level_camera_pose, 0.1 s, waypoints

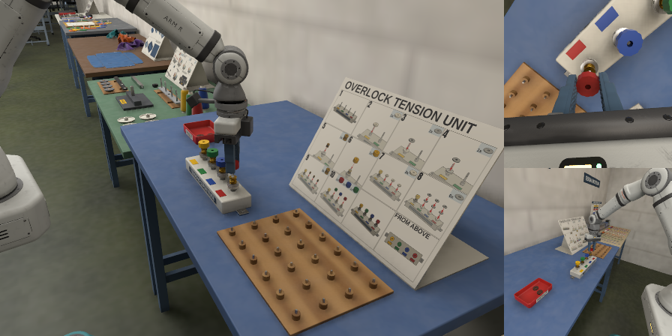R -47 394 821, -1 100 0, 21 0 98, 27. Camera 497, 0 44 90, 100 1 0
R488598455499600500521500598027

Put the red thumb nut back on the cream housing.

R488600456499600500516500599000
